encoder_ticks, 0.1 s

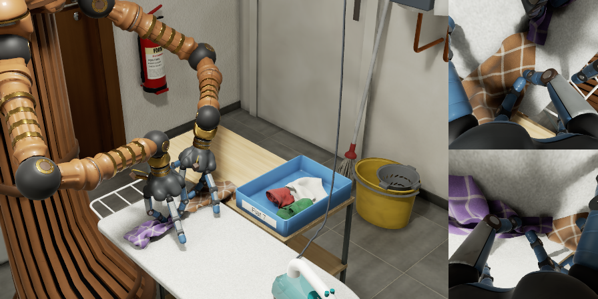R joints 53 68 -117 121 54 -77 35, 505 -142 900, 6 6 -100, 74 67 9, 18, tips 0 -18 179, 146 0 157, 0 19 179, -144 0 159. L joints 42 56 -104 107 68 -75 129, 512 -3 894, -16 -30 -94, -45 -83 34, 0, tips 0 12 179, 139 0 161, 0 -5 175, -140 0 160. Torso joints 483. Base. Camera 1269 -1575 2124, -32 80 -52, 93 36 -2
2647,2819,717,3425,2658,1177,2450,18,0,-18,179,146,0,157,0,19,179,-144,0,159,2529,2682,862,3260,2826,1195,3513,0,0,12,179,139,0,161,0,-5,175,-140,0,160,483,0,0,2048

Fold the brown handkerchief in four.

2649,2818,716,3425,2654,1180,2450,9,0,-13,179,147,0,157,0,13,179,-146,0,157,2528,2680,860,3257,2826,1197,3512,5,0,12,179,140,0,160,0,-12,179,-141,-1,159,482,0,0,2048
